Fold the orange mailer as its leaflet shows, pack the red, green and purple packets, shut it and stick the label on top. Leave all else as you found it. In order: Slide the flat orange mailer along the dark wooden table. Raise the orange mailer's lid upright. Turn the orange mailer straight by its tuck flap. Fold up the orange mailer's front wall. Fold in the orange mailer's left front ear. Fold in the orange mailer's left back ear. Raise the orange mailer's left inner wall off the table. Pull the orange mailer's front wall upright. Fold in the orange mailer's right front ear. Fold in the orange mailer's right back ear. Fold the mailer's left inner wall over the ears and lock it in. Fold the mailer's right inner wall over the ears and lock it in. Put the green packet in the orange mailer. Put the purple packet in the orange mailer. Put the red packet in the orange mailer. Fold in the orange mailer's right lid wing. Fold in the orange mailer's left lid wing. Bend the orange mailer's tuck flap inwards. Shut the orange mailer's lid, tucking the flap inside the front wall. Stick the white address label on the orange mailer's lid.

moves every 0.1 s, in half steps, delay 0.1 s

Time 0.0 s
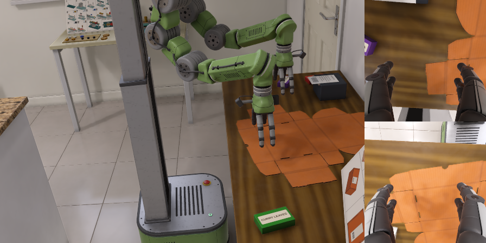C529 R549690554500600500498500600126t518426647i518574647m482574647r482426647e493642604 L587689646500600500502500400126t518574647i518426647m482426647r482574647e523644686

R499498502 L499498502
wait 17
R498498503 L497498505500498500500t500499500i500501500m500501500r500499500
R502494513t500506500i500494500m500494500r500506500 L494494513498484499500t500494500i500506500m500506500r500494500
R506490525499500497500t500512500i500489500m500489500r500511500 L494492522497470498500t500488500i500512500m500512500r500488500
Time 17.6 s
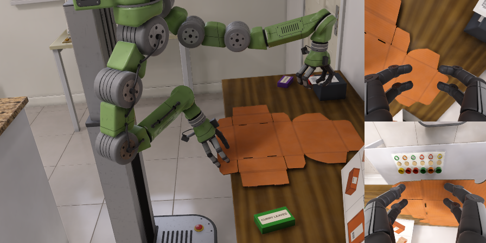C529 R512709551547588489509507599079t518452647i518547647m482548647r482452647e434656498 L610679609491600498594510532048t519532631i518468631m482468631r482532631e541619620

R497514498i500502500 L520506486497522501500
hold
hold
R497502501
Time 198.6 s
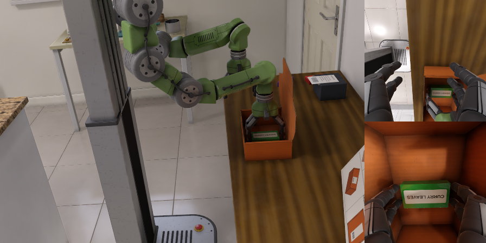C529 R555707576500600500400500507108t519438647i518562647m482562647r482438646e485637543 L538681618500600500600500494100t519558647i518442647m482442647r482558647e462628631

hold
R497500498
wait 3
R494472499t500502500i500497501m500497501r500503501
R489440495t500507501i500489502m500489502r500511502
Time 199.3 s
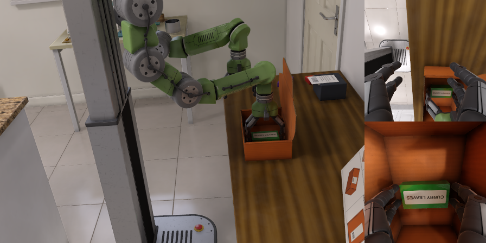C529 R555707575500600500400500507108t519438647i518562647m482562647r482438646e485637543 L538681618500600500600500494100t519558647i518442647m482442647r482558647e462628631

R491412492t500502500i500497501m500496501r500504501
R489406484t500507500i500490501m500489501r500511501
R480420455t500497499i500505499m500505499r500495499
R467444424
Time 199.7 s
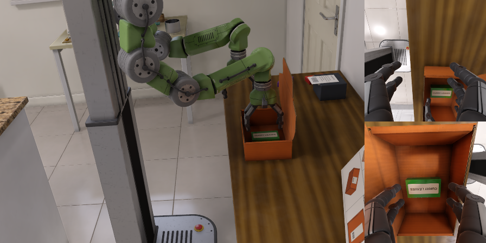C529 R553692574501600500400501507097t519443647i518556648m482555648r482445648e483635541 L538681618500600500600500494100t519558647i518442647m482442647r482558647e462628631

R458466404
R452478398
R448488398i500501499
R443492397
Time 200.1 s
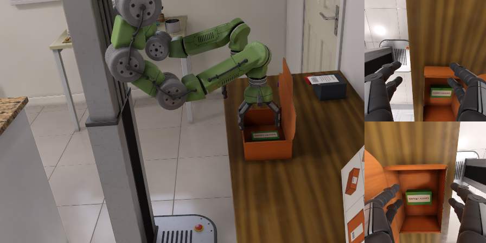C529 R545683554501600501400501507105t519440647i518560647m482560647r482440647e469634533 L538681618500600500600500494100t519558647i518442647m482442647r482558647e462628631

R438494399
R438496406
R459498440
R482500475
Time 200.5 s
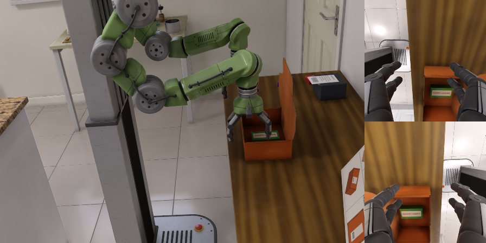C529 R533682535501600501400501507105t519440647i518560646m482560647r482440647e456632531 L538680617500600500600500494100t519558647i518442647m482442647r482558647e462628631

hold
R500502500499498502500
hold
hold
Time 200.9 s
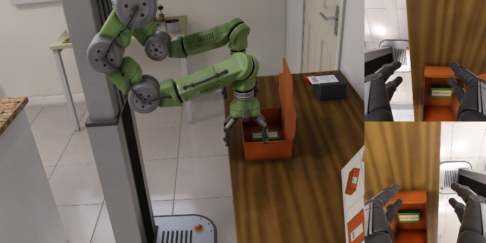C529 R532682533500600500400500506105t519440647i518561646m482560647r482440647e456632531 L538681618500600500600500494100t519558647i518442647m482442647r482558647e462628631

hold
B500506500
B500517500
B500530501
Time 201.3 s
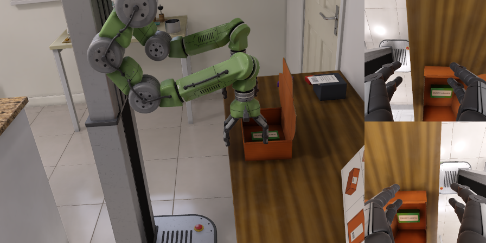C529 R532682534500600500400500506105t519440647i518561646m482560647r482440647e456632534 L538680618500600501600500494100t519558647i518442647m482442647r482558647e463628633

B501541501
B501550501
B501557501
B500561501
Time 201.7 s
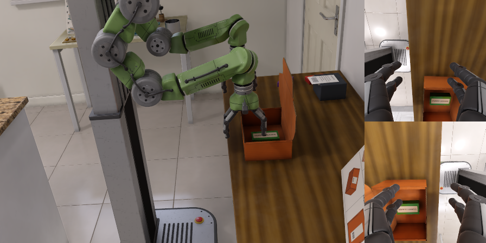C529 R534682552500600500400500506105t519440647i518561646m482560647r482440647e458632553 L539681636500600500600500494100t519558647i518442647m482442647r482558647e464628653

B500562501
B500561501
B501557501
B501551501
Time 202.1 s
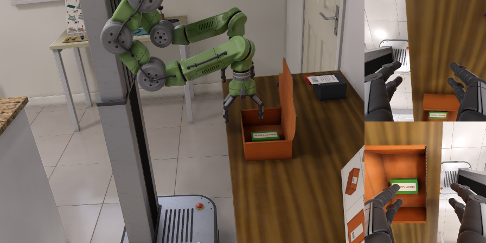C529 R535682578500600500400500505105t519440647i518561646m482560647r482440647e460632578 L540681662500600500600500495100t519558647i518442647m482442647r482558647e465628678

B501542501
B500532500
B500520500
hold
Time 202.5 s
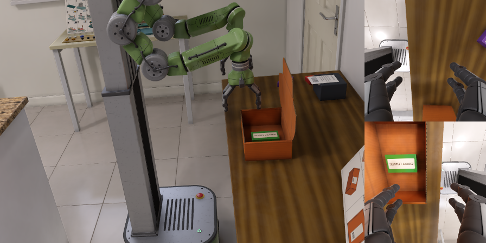C529 R537682595500600499400500505105t519440647i518561646m482560647r482440647e460632592 L542681679500600500600500495100t519558647i518442647m482442647r482558647e466628692

hold
hold
hold
hold
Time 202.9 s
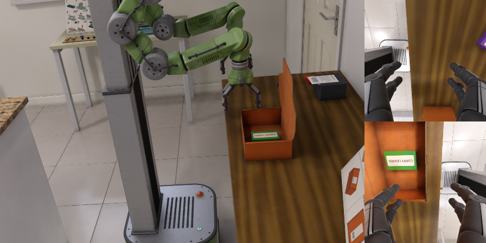C529 R536682594500600500400500505105t519440647i518561646m482560647r482440647e460632592 L541680678500600501600500495100t519558647i518442647m482442647r482558647e466628692

hold
hold
hold
hold
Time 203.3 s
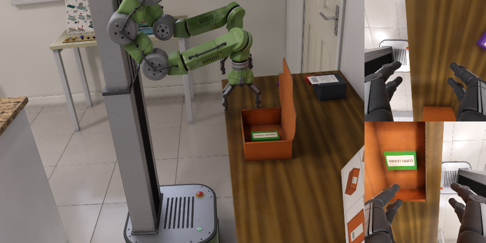C529 R537682595500600500400500505105t519440647i518561646m482560647r482440647e460632592 L541681680500600500600500495100t519558647i518442647m482442647r482558647e466628692

hold
L526500507500486500500
L555500517500470500500
L571500522500462500500
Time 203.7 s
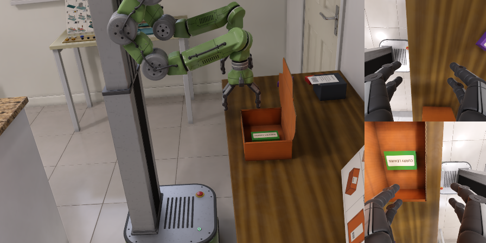C529 R536682595500600500400500505105t519440647i518561646m482560647r482440647e460632592 L545681680500600500600500501100t519558647i518442647m482442647r482558647e471629691

L571502522500462500500
L570504524501462498500
L568502523501462498500
L567504520501462498500
